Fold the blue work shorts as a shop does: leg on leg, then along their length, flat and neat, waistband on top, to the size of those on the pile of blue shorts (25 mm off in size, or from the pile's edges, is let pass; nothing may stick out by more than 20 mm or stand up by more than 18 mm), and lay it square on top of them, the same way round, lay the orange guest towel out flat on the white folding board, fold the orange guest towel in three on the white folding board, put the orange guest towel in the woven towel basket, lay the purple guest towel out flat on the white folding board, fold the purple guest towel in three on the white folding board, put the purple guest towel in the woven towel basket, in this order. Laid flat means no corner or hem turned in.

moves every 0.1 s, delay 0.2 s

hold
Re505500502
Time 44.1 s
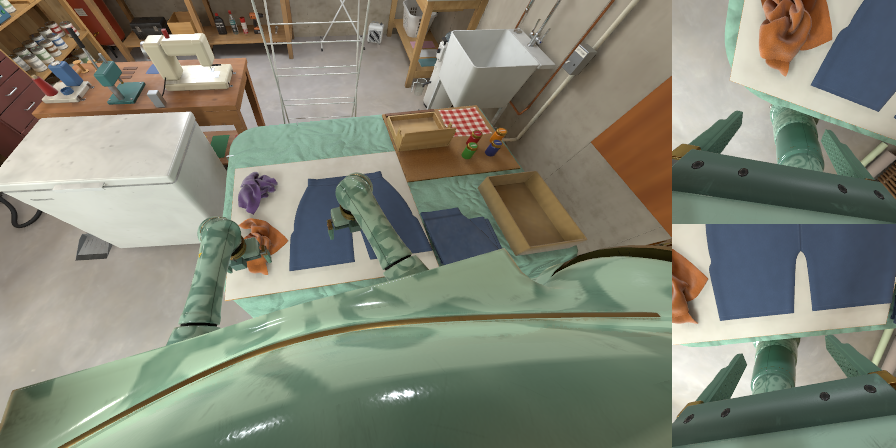C561 R513667334501600500596499526110e544610269 L434674310500600501596500527110e438611238 E484561

Re511501506
Re514500508
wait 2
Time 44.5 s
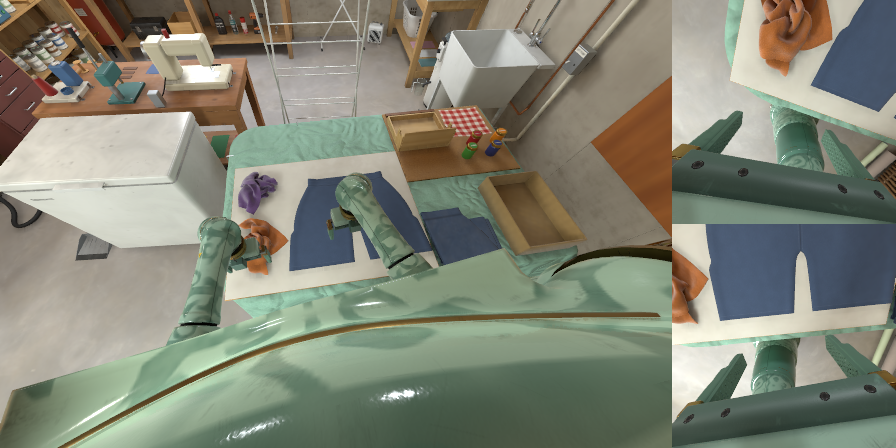C561 R513667334501600500596499526110e547610270 L434674310500600501596500527110e438611238 E484561

R499499499
hold
hold
hold
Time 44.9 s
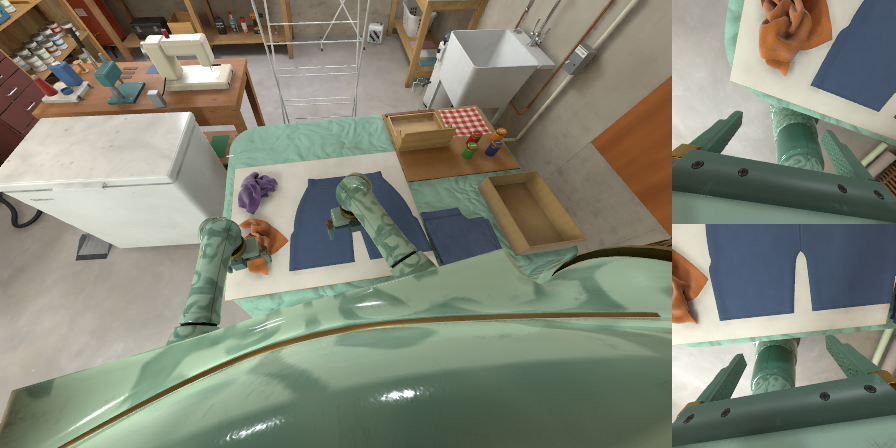C561 R513667334501600500596499526110e549610272 L434674310500600501596500527110e438611238 E484561

B500501496
B499504488
B498509477
B498513466
B498516456
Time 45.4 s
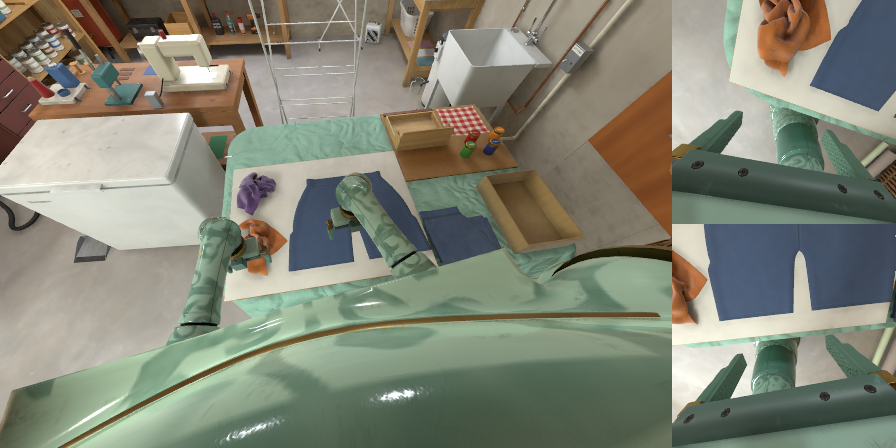C561 R512667334501600500596500526110e548610271 L434674310500600501596500527110e437611238 E484561

B497520448
B496523440
B496524434
L500499499 B497526428
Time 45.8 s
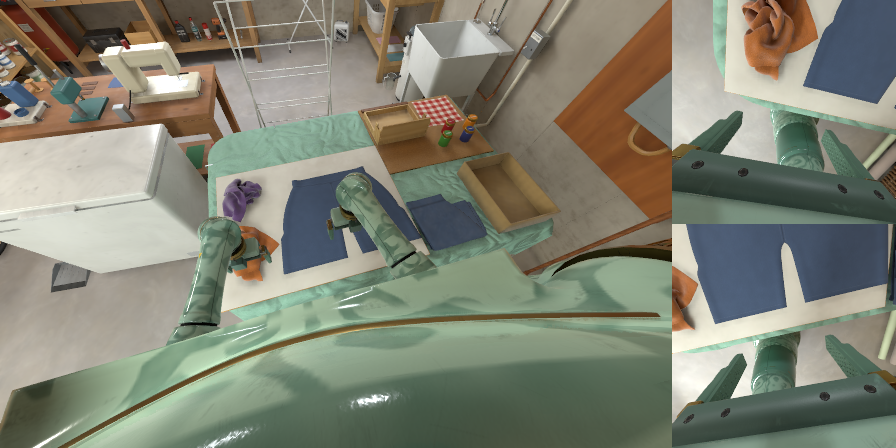C561 R513667334501600500596500526110e548610271 L434674310500600501596500527110e437611238 E484561

B497528426
B496529423
B496529422
B496528425
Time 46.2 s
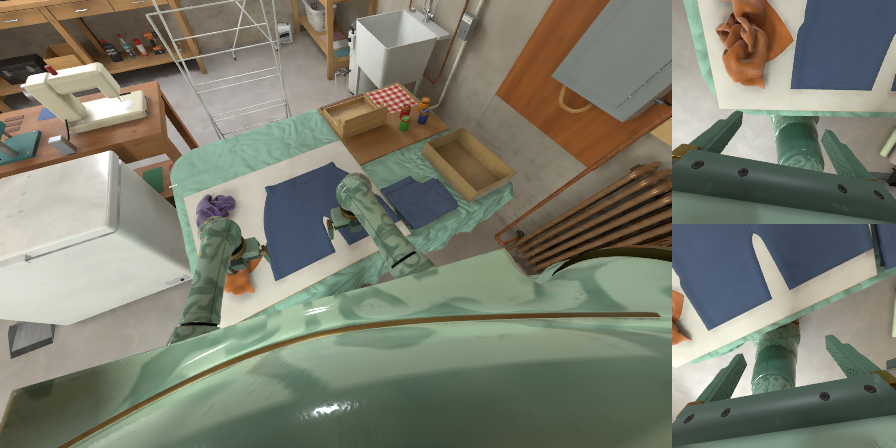C561 R512667334500600500596500526110e548610272 L434674310500600501596500527110e437611238 E484561

B497527427
B497525432
B497523437
B497521445
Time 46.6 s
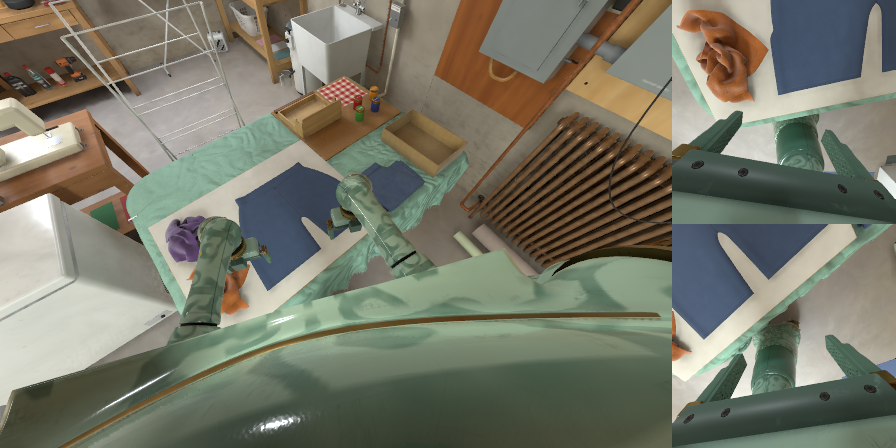C561 R513667334501600500596500526110e549610272 L434674311500600501596500527110e438611238 E484561

B497518454
B497514463
B498509473
B499506484
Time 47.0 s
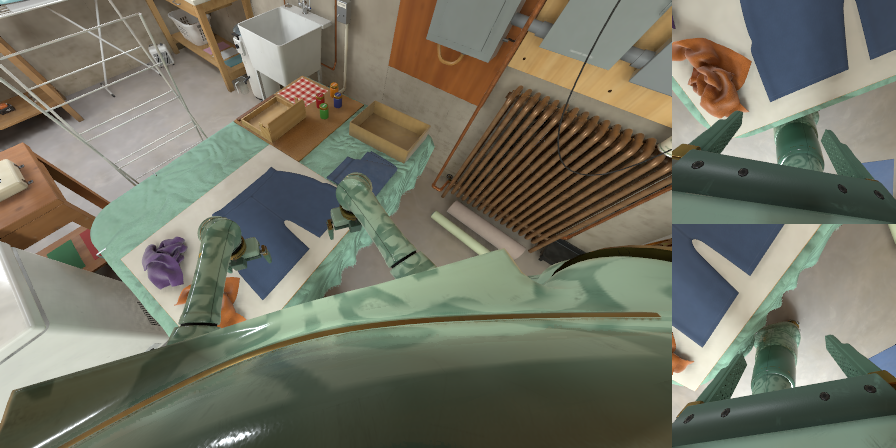C561 R513667334501600500596500526110e549610270 L434674310500600500596500527110e437611239 E484561

hold
hold
hold
hold
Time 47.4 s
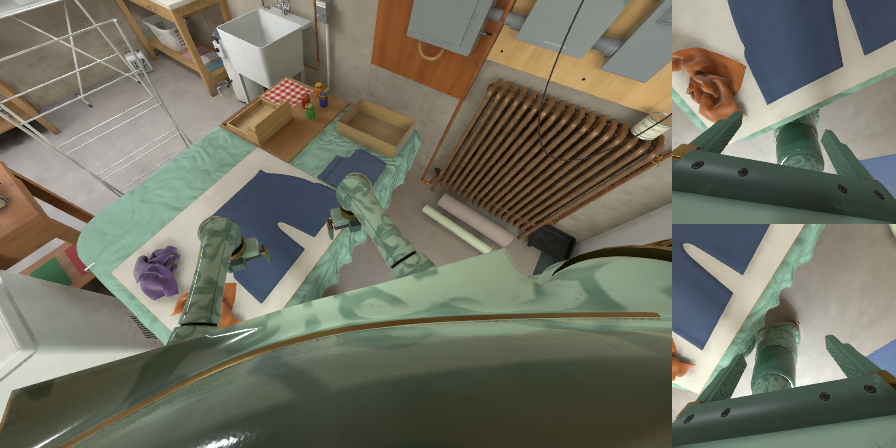C561 R513667334501600500596500526110e549610271 L434674310500600501596500527110e438611238 E484561

R497501499501499500500 L497500502501499501500
R493503499501498501495 L493501505502498501494
R490504498501498501500 L491502506503498501500
R489504498502497501495 L489502507504497502496
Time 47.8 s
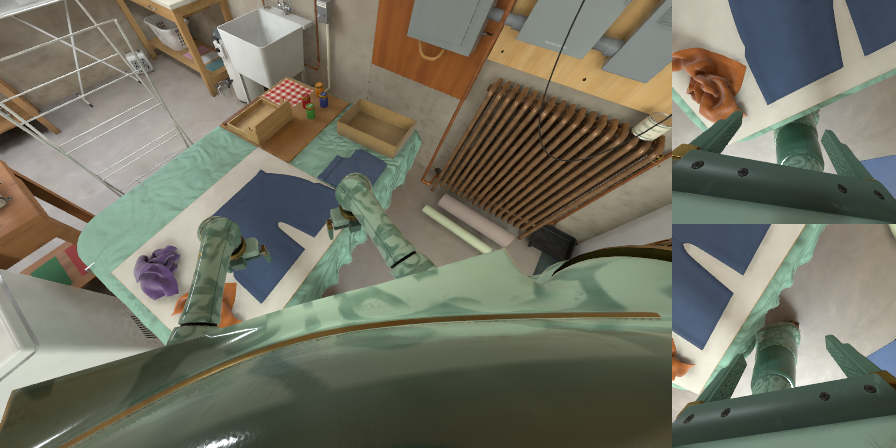C561 R512667334501600500596499527110e548610272 L433674311499600501596500527110e437611238 E484561

R487505498503497501500 L488502509504496503500
R485506497503496501493 L486502510505496503494
R481507497503495502500 L483502512506495503500
R478508497503495503493 L480503513507494504492
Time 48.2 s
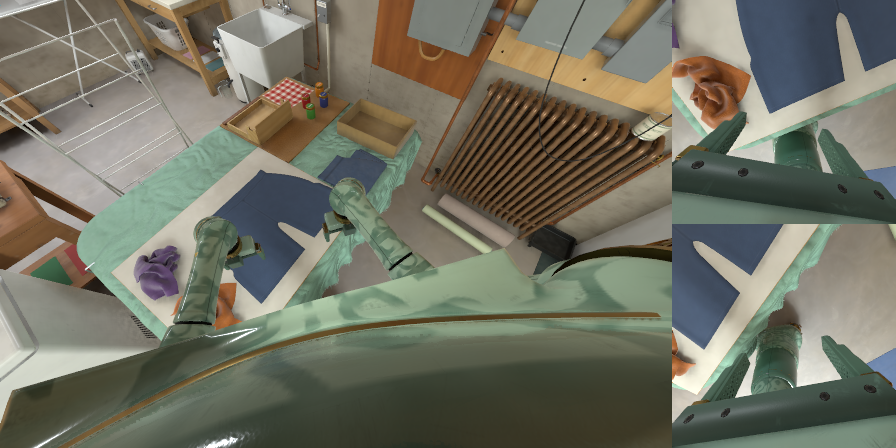C561 R507669333499600503595500531100e548610271 L429675314496600506595502532100e435610239 E484561

R476510496503494502500 L477504516508494504500
R474511495504494502491 L475504517508493505491
R472511495505493503500 L473504518509492505500
R471511495505493503491 L473504519509492505492
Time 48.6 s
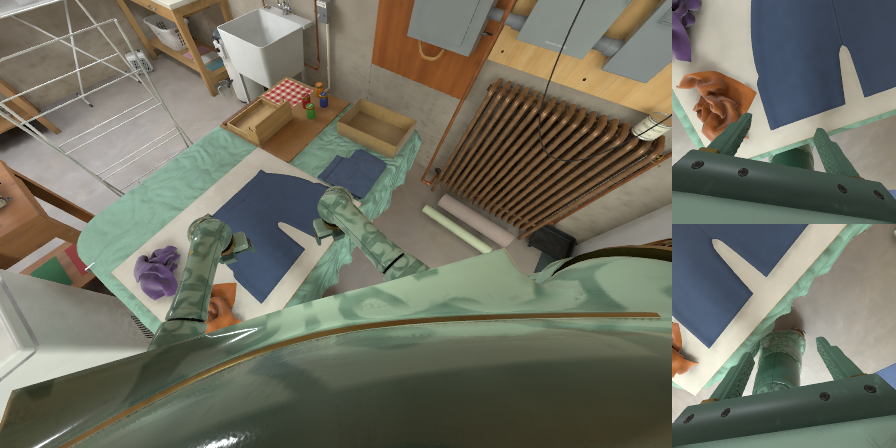C561 R499672332496600507593501537086e546609272 L422676319491599514592503539086e431609241 E484561

R470512495505493503500 L472504519509492506500
R470512495505492503493 L472504519510492506492
R471511495505493503500e491495508 L474504519509493505500
R473510494504493503494e492494512 L475504518509493505494
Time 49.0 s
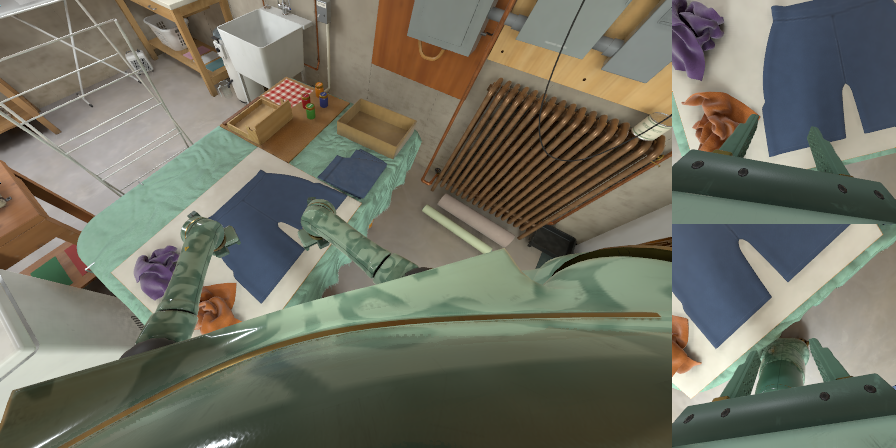C561 R485679330491599514588501548068e541608274 L408679329480594527586504551069e427607245 E484561

R476509495504494503500e491493511 L476503516508493505500
R478508496504495503495e489493510 L479502513507494504495
R480507496503495502500e489493511 L482502511506495504500
R483506497502496502500e490493510 L485502509505496503500
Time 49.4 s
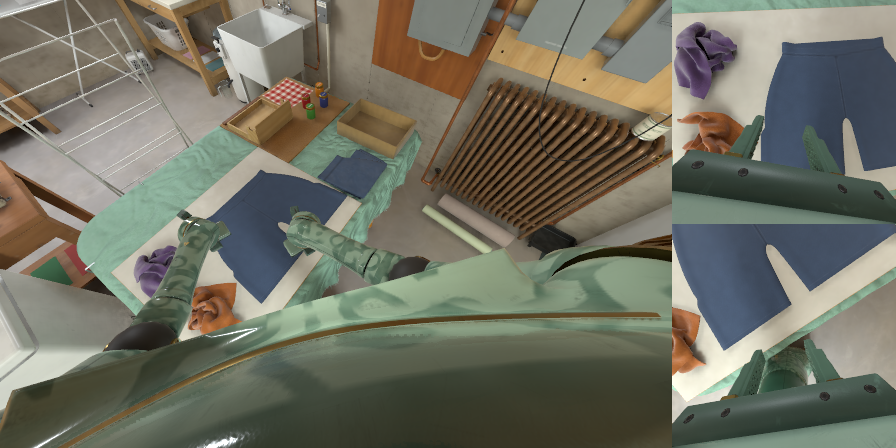C561 R474683328486597519582501557055e536605278 L398681336471589535580503560055e424604251 E484561

R491504498e496494509 L492500506503498502500
R498501499500499501500e501496509 L498500502501499501500
R501500500500499500497e503497509 L501499500501500500497
R497501498500499500500e498497506 L497500501501499501500
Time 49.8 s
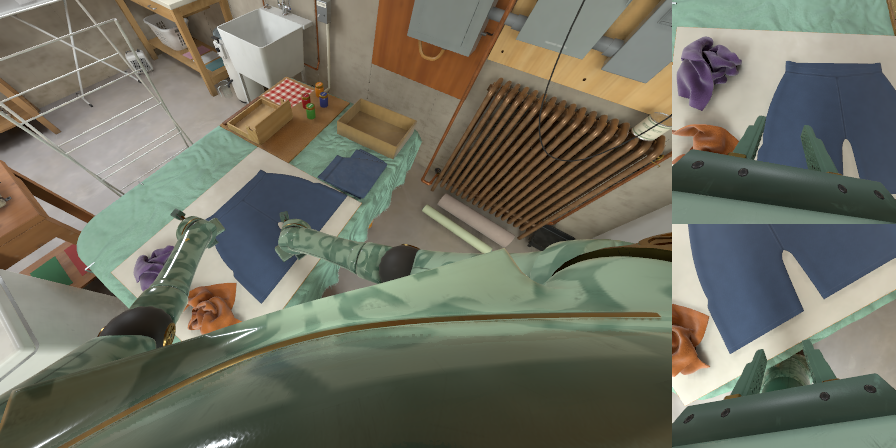C561 R466686326482596522579500562050e533602283 L390681341464584540575501566050e423602256 E484561

R491502498501498501500e492496502 L492501504502497502500
R489503498501497501500e489495500 L491501507503497501500
R491503498501498501500e491495501 L491501506503498501500
R495501499501499501500e495496502 L495500503502499501500
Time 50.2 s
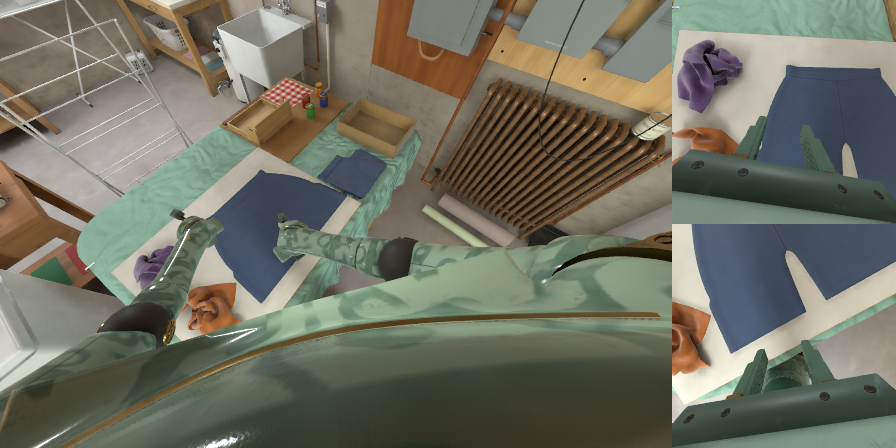C561 R464687326481596522578500563047e531600285 L389681342462583541574501567047e422600258 E484561

R499500500501499500497e498499501 L500499501501500501497
R501500499 L501499499
R501500499500500500500
hold
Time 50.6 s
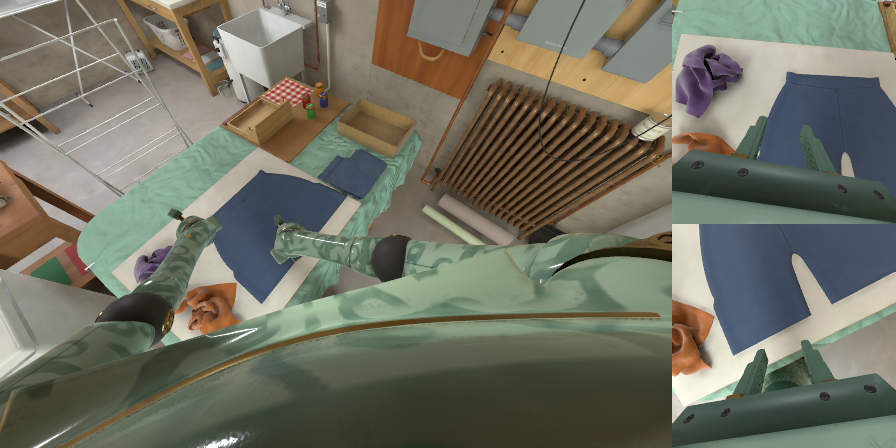C561 R461688326480595524576500565047e528599286 L386682344460581543573500569044e422599261 E484561

hold
hold
hold
hold
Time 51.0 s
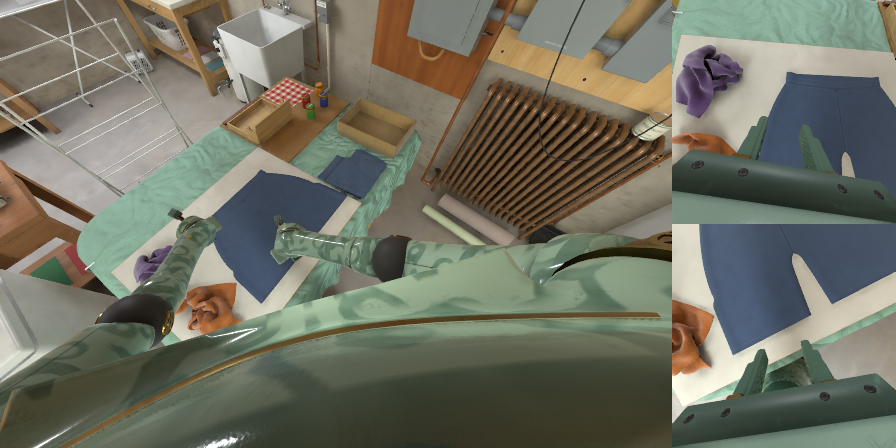C561 R461688326480595524576500565047e529599286 L386682344459581543573500569044e422599261 E484561

hold
hold
R500499500e503504500 Le499504498
Re505508501 Le499509495
Re506510501 Le499512493
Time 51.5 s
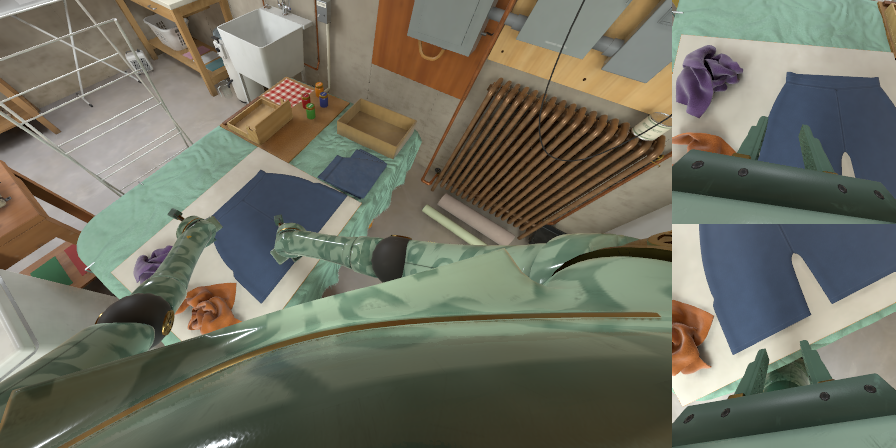C561 R461688326480595524576500565044e529599286 L386682344459581543573500569044e422599261 E484561

Re507512501 Le498513492
Re508514501 Le498515492
Re508516500 Le499517492
Re508517500 Le499518492
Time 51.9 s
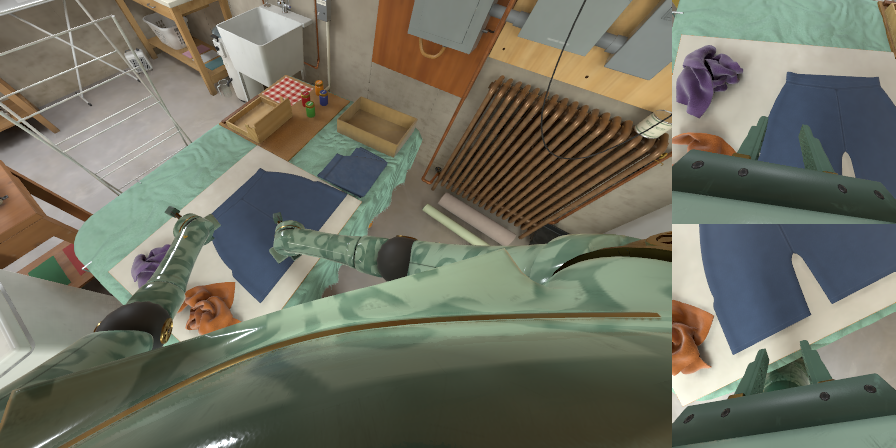C561 R461684326480595524576500565044e531599286 L386678344459581543573500569044e421600258 E484561

R500499500e508518501 Le499520492
Re508520501 Le500521492
Re507521501 L500499500e500522493
Re507521501 Le499522494
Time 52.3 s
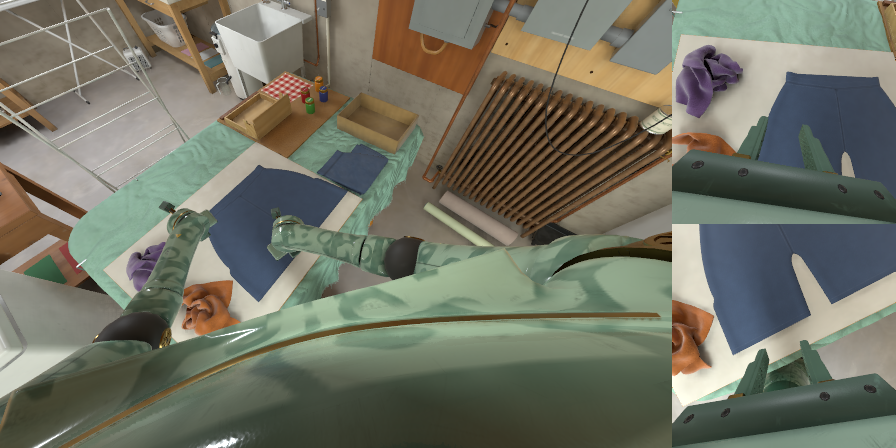C561 R461679326480595524576500565044e535601286 L386672344459581543573500569044e421602254 E484561

R500499500e506522500 Le499522494
Re505522500 Le500522495
Re504521501 Le501522497
Re503521501 Le501521498
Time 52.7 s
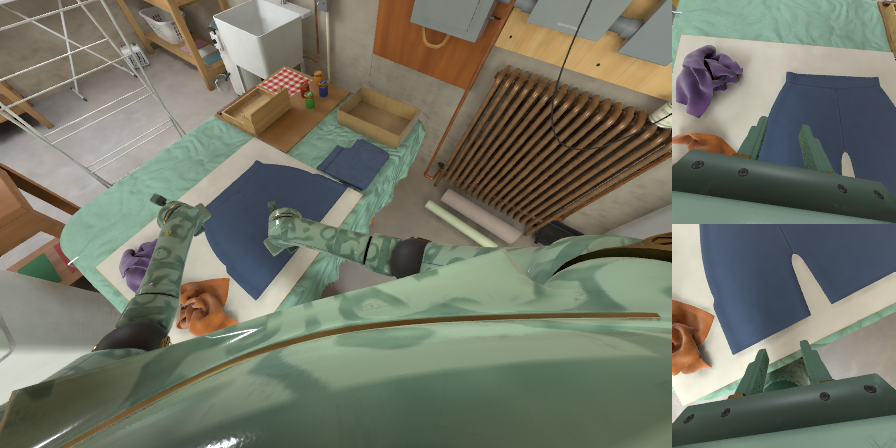C561 R461669325480595523576500565044e538601286 L386663344459581543573500569044e421603250 E484561

R501500500e502521500 Le501521498
Re502521500 Le501521499
Re501521500 Le501521500
Re500521500 Le501521501
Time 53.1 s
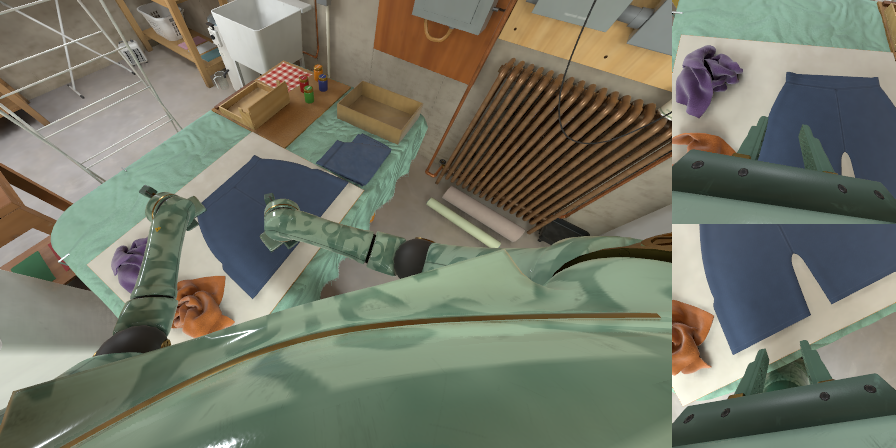C561 R462660325480595524576500565044e540602286 L386654343459581543573500569044e421603249 E484561

Re499520500 Le501520502
Re498519501 Le502520502
Re498520501 Le502520503
Re497521500 Le502520504
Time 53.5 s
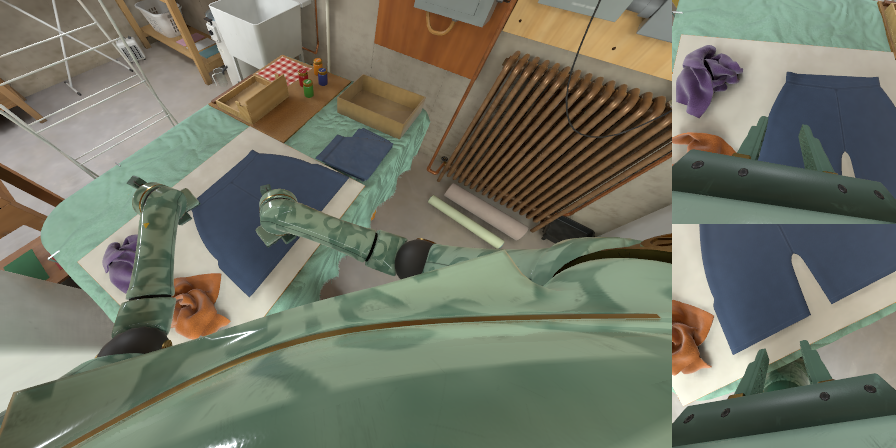C561 R462651325480595524576500565044e540602286 L386645343459581543573500569044e422604248 E484561

Re496520500 Le502520504
Re496520500 Le502519505
Re495520500 L500500500e502519505
Re495519500 Le502518506
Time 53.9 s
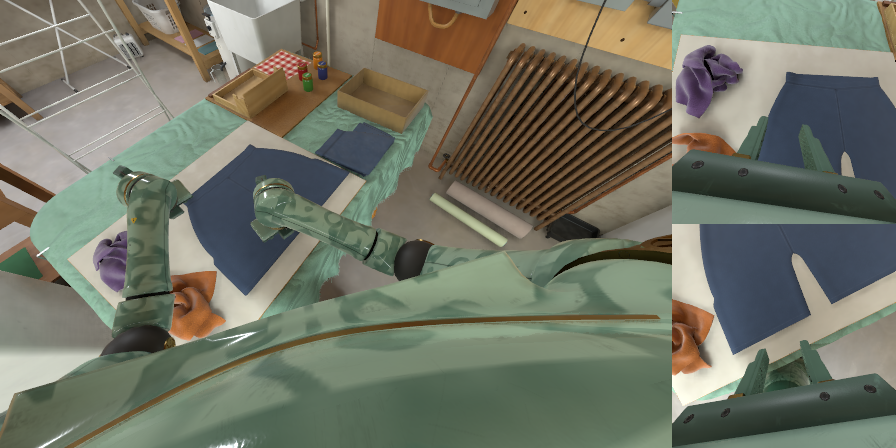C561 R462642324480595523576500565044e539602285 L386635342459581543573500569044e423604249 E484561

Re495515499 L500500500e502515505
R500500500e496512499 Le502511504
Re497509500 Le501509504
R500501499
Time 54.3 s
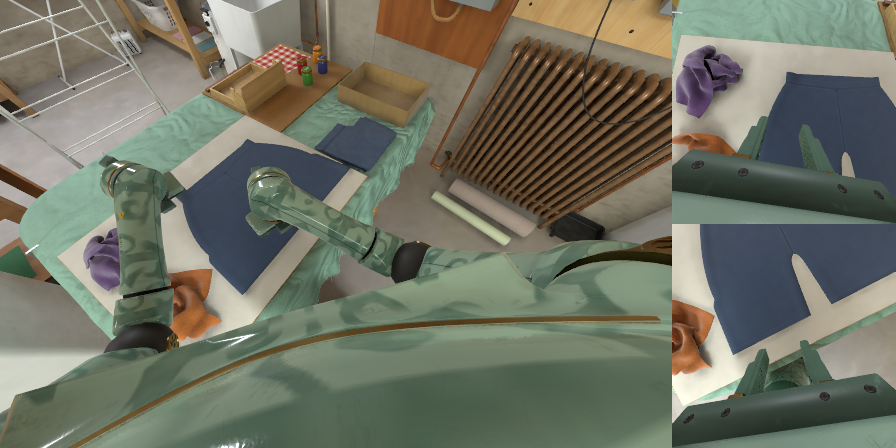C561 R462634323479595523576500565044e537602284 L387628341459581543573500569044e424604250 E484561

Re498506499 L500501500e501505502
Le501505502
hold
hold
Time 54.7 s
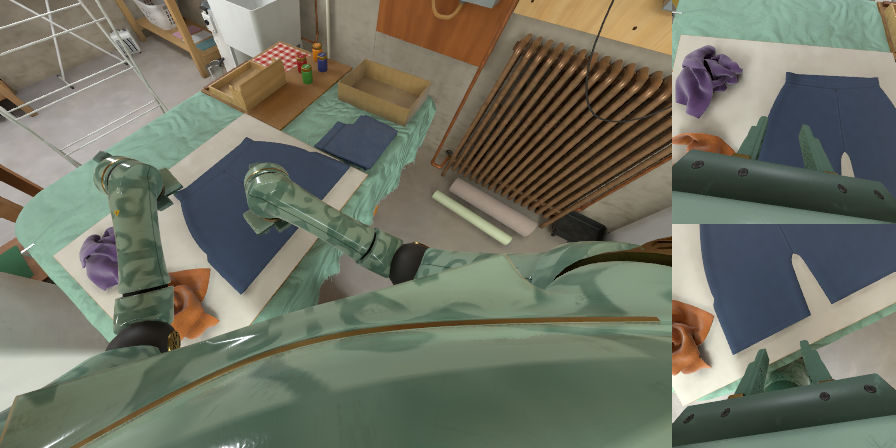C561 R462631323480595523576500565044e536602284 L387625341459581543573500569044e425604251 E484561

R501500500
hold
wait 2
Re504499508
R499500499e511492524
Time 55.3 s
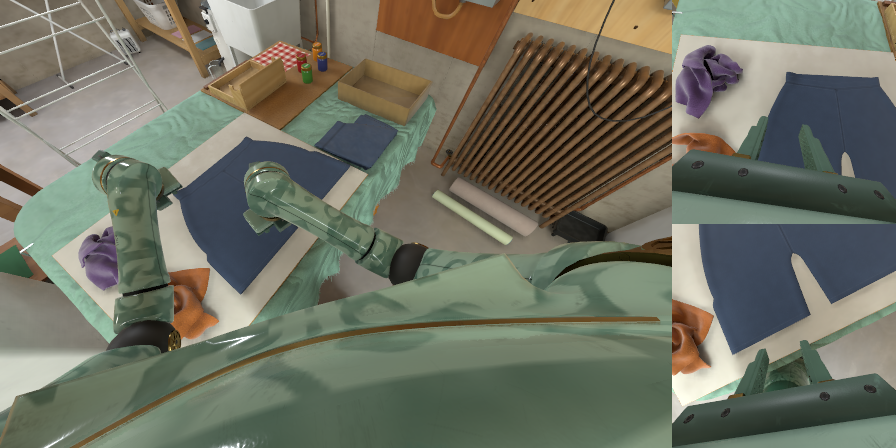C561 R462631323480595523576500565044e536603283 L387625341459581543573500569044e425604251 E484561

Re516485536
Re516479540
Re514474540
Re511470538
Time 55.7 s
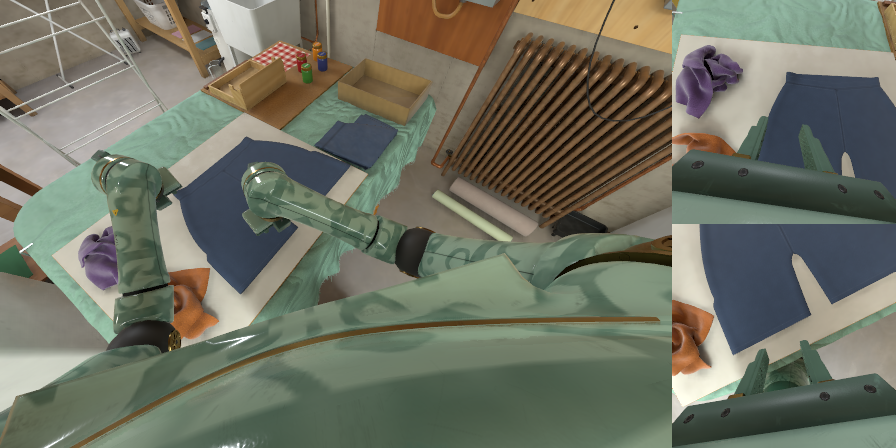C561 R462631323480595524576500565044e540599292 L387624341459581543573500569044e425604251 E484561

R501500499e508467536
Re504465533
R500500499e501462530
R500499499e497460527
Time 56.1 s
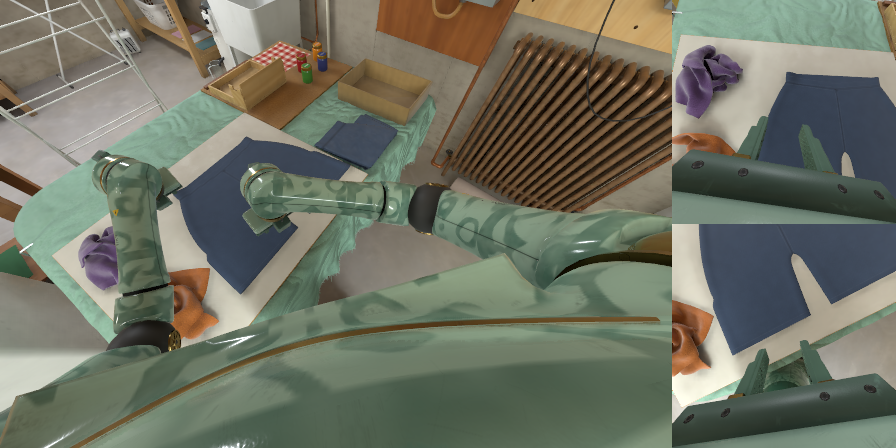C561 R462631323480595524576500565044e545587309 L387625341459581543573500569044e425604251 E484561

Re497471517
hold
R501500499
hold
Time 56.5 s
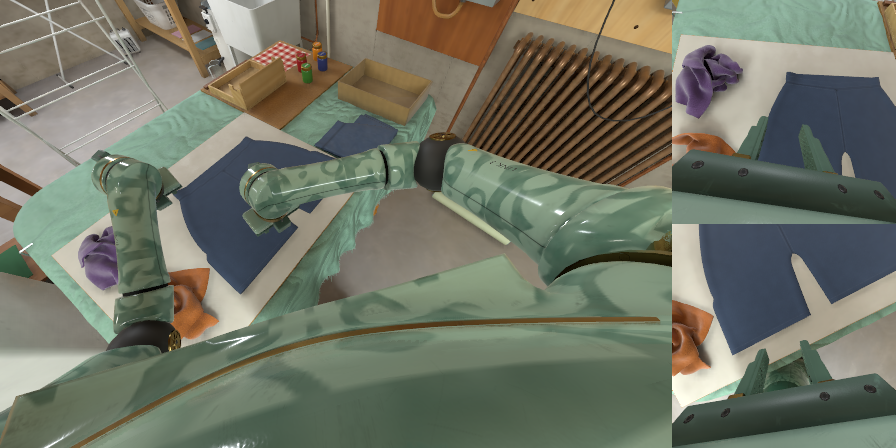C561 R462631323480595524576500565044e545571320 L387625341459581543573500569044e425604251 E484561

hold
hold
R500499500 L500499499
Re499500502 Le501504502
Re499502504 Le501507504
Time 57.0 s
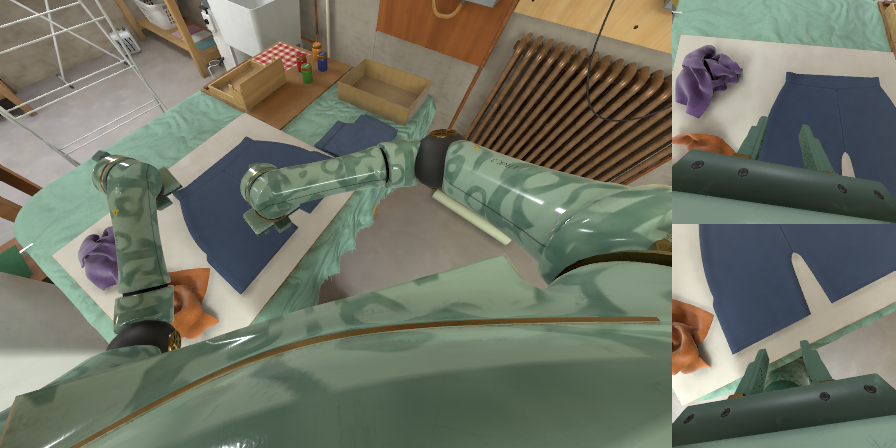C561 R462631323480595524576500565044e545571320 L387625341459581543573500569044e425604251 E484561

R500499500e499504504 L500499500e501509505
Re499505504 Le502509506
Re499506505 Le503511507
Re499507506 L501499500e503513508
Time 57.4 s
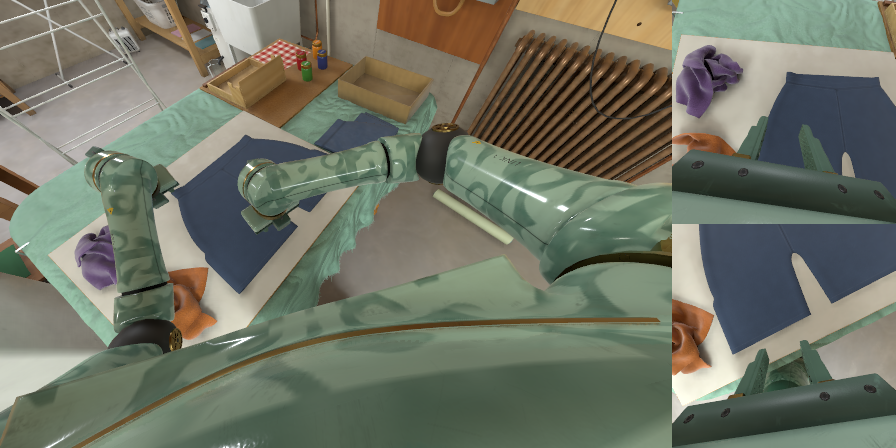C561 R462627322480595524576500565044e545569321 L387621340459581543573500569044e425603251 E484561

Re499508506 Le503515509
Re498509507 L500499500e503516511
Re498509508 Le504516512
Re498508508 Le505517513
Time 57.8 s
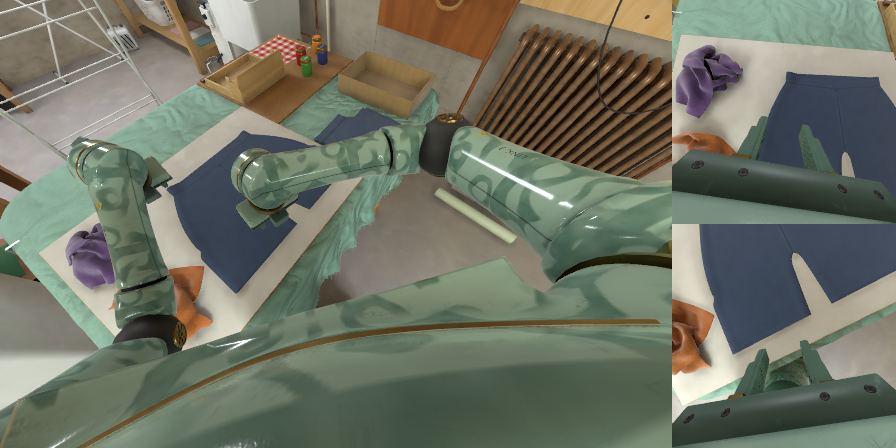C561 R463620321479595524576500565044e545565322 L387614339459581543573500569044e427602253 E484561

Re497508508 Le505516514
R500499499e497508508 L500499500e505516514
Re497507508 Le505515515
Re497507508 Le505515515
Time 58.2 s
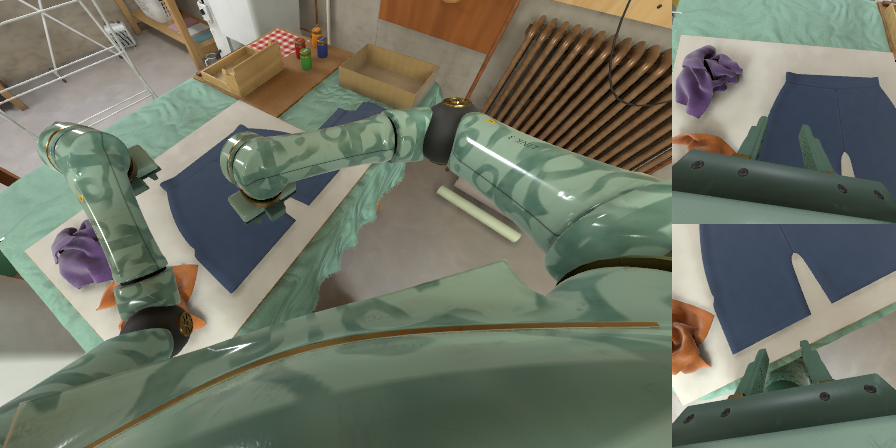C561 R463611319479595524576500565044e545560323 L388605337459581543573500569044e430601257 E484561

Re497507508 Le506514516
Re497506508 Le506514516
R501500500e497506508 Le506513517
Re497506507 Le506512516
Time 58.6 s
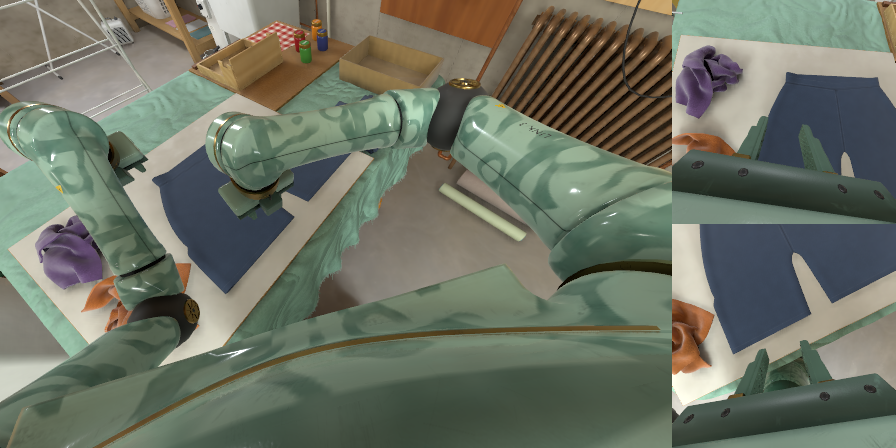C561 R464602317479595524576500565044e544554325 L388596335459581543573500569044e433598261 E484561

R500500500e497504506 Le505509514
Re497503505 L500500500e504507511
Re498503504 Le504506509
Re498503503 Le503505507
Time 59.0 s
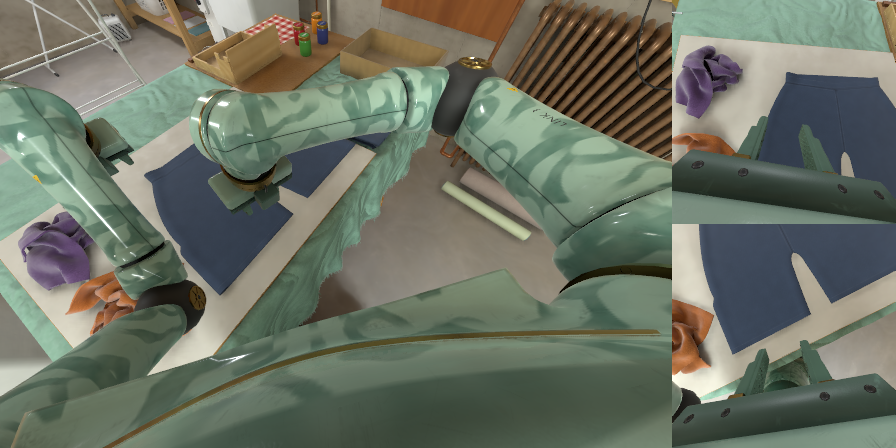C561 R464595315479595524576500565044e544549326 L389588333459581543573500569044e436596266 E484561

R501501499 L500500499
Re499502501 L500501499e501503503
hold
hold
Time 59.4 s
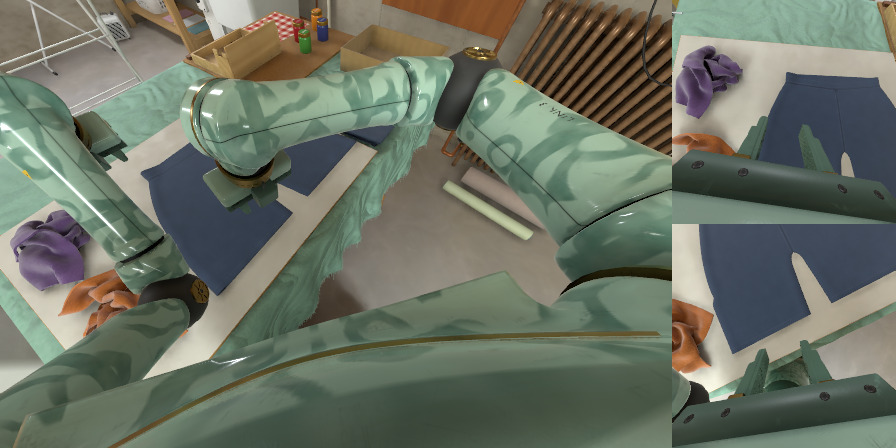C561 R465591314479595524576500565044e543546326 L389585332459581543573500569044e437595268 E484561

hold
hold
R500500500 L500499500
L501496504501500501500
L503489512504502502500e491497502
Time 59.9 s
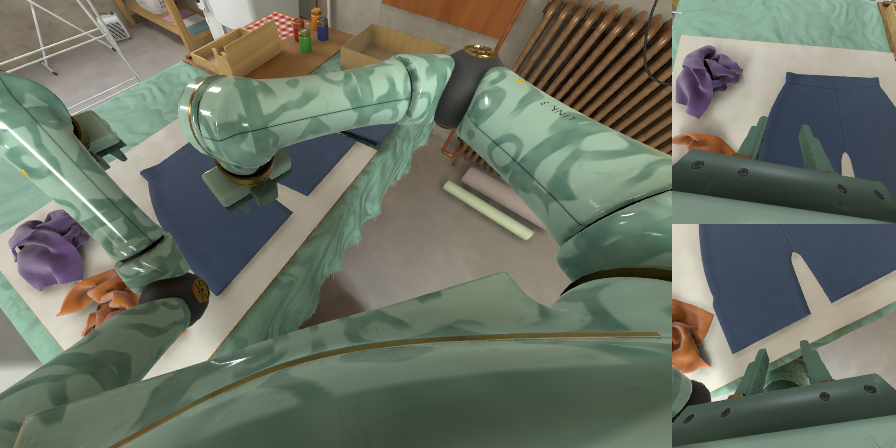C561 R465590313479595524576500565044e543546326 L389584332459581543573500569044e438594268 E484561

L506479521507504504500e481495503
L509471530509506505500e473491505
L514468535510508506500e467487506
L518469537509509506500e461483504
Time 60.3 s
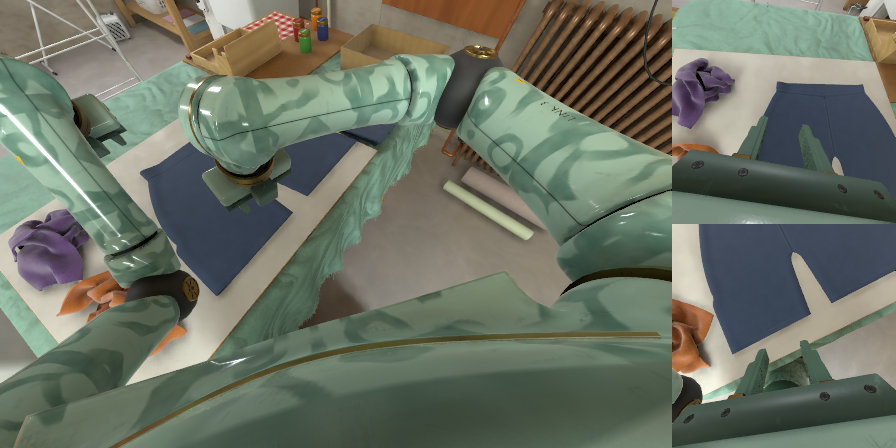C561 R465590313479595524576500565044e543546326 L391577339458576550575499566044e434593269 E484561

L520476535508509505500e455479502
L517487530505508503500e451475499
L510500524501507502500e450472496
L500513515498503500500e451469491
